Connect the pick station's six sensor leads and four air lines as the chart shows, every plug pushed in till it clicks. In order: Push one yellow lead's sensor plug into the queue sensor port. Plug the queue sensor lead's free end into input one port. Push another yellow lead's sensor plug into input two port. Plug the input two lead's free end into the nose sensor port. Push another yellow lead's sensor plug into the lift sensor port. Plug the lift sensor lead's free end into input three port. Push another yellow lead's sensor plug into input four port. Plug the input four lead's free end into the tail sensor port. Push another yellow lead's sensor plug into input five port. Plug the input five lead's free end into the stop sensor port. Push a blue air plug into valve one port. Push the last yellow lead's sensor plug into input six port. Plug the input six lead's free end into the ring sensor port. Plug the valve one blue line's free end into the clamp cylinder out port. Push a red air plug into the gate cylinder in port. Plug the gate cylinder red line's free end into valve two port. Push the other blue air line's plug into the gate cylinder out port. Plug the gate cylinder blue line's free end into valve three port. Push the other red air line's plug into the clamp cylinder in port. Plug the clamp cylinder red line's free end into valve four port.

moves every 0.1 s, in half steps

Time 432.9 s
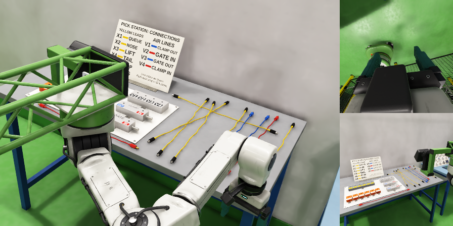C532 R565693428500600500576500435094e497652376

hold
R500494500
R500484500e500484500
R500468500e500468500
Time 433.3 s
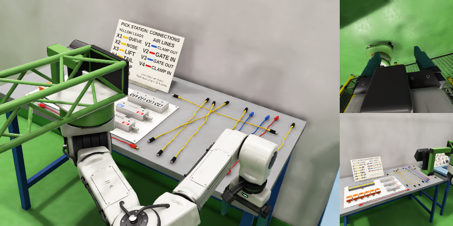C532 R565691428500600500576500435094e497651377

R500454500e500456500
R500448500e500454500
R500450500e500454500
R500454500e500454500
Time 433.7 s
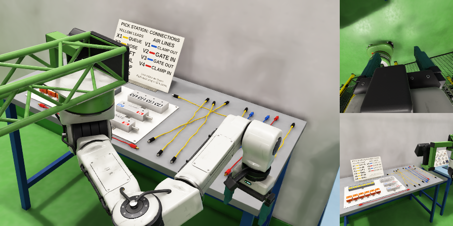C532 R565680428500600500576500435094e497641377

R500456500e500456500
R500458500e500458500
R498458501e500458500
R498456501e500456500
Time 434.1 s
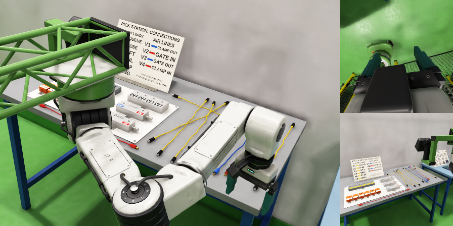C532 R565671428500600500576500435094e497631377

R500462500e499460498
R500476500e499472498
R500492500
hold
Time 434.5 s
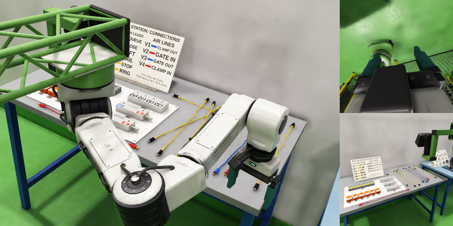C532 R565667428500600500576500435094e497625376

hold
hold
hold
B501500500
B505502502
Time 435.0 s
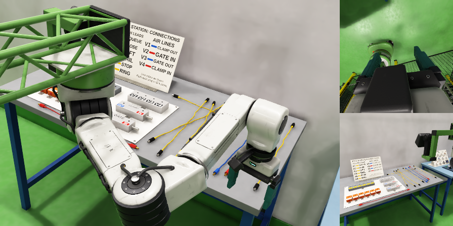C532 R565667428500600500576500435094e498626377

B511504505
B517506507
B523508509
B528509511
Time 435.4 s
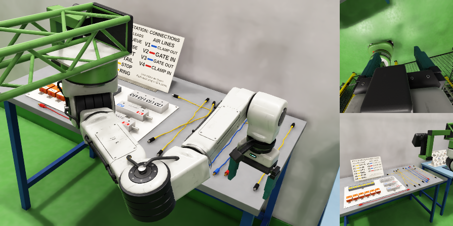C532 R567667438500600500578500437094e501626386

B533511513
B537513515
B540514516
B541515517
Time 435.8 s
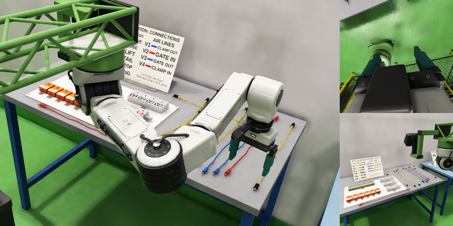C532 R571667461500600500580500440094e507626406

B542515518
B543515517
B541514516
B539513516
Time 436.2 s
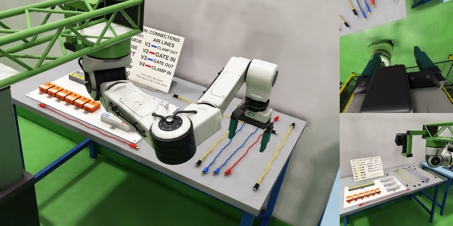C532 R574667488500600500583500445094e513626429

B536512515
B531511513
B526510511
B521507508
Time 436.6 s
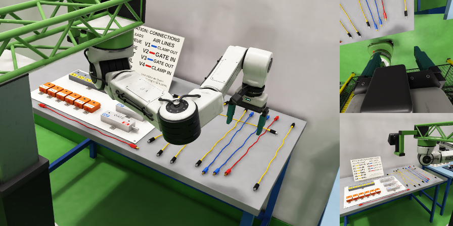C532 R575667509500600500586500448094e517626448

B515505506
B508503504
hold
hold
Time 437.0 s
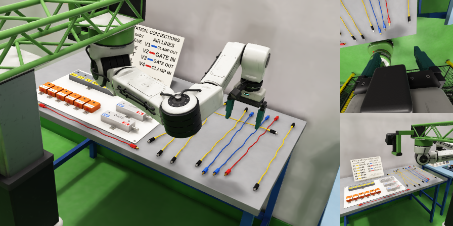C532 R576667515500600500586500449094e518626453

hold
hold
hold
R495506503498500501486e501492502
R487514510497498502461e498478501
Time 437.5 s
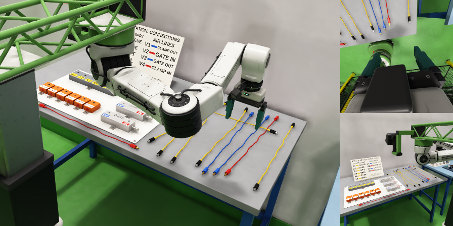C532 R575668515500600500586500449094e518625453

R478528522491498505500e510458513
R466540534483496510460e528456528
R458552550472496516500e558472552
R450560564464494521460e582470582
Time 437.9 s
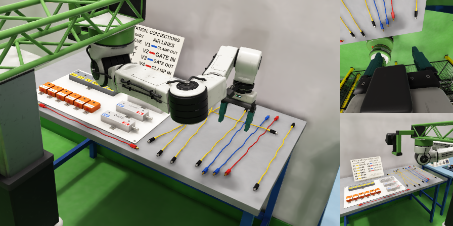C532 R569676522493599487587500451080e524618459

R446564578456494524460e600450620
R443566582451494524460e606462649
R443566582455494522464e596492657
R439568578463494519500e577510652
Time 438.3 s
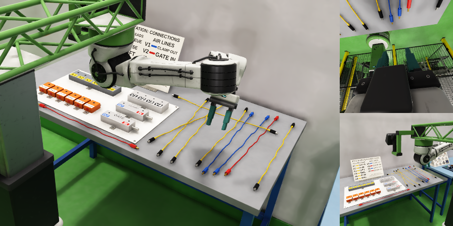C532 R557690539478586455589500455044e545612488

R434572573473496513500e558530631
R431576568480496509500e543554609
R431576564486496508500e532570595
R432574558490496506500e522568585
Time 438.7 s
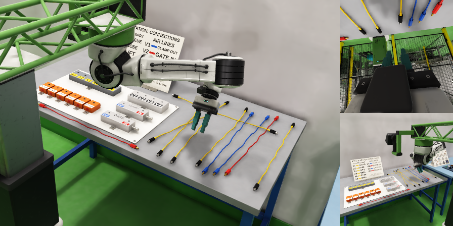C532 R543706553473575440591500458026e555621513

R442564548493498504500
R452554537495498503500
R467538524497498502500
R479526515
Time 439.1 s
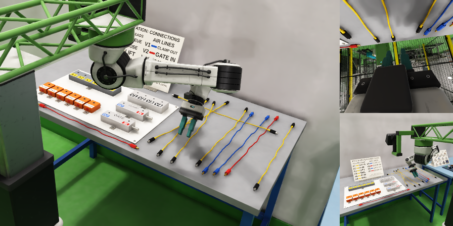C532 R532718562472571435592500460026e557633526

R490512506498500501500
hold
hold
hold
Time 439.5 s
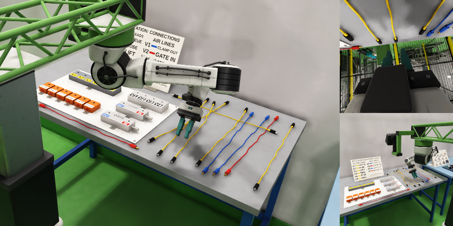C532 R531720562472570435592500460026e557634527

hold
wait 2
R496506493
R491514484
R484524468502502499500
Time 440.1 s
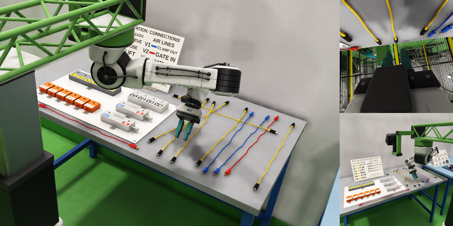C532 R530722560472571435592500460026e557635526

R481534456
R477542449500502500500
R477546453500502500500
R484540465
